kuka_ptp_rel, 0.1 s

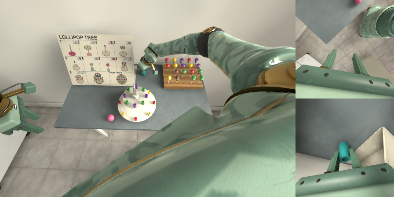R joints 72 39 -103 60 -112 43 9, 595 -328 42, 36 7 -93, -17 98 0, 29. L joints 103 47 -111 111 116 -88 -1, 432 219 233, 0 0 -100, -100 -2 0, 48. Torso joints 398. Base. Head -33 60. Camera 103 -37 639, 42 -28 -86, -55 -83 0

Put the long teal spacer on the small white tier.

R: GRIP(0.2)
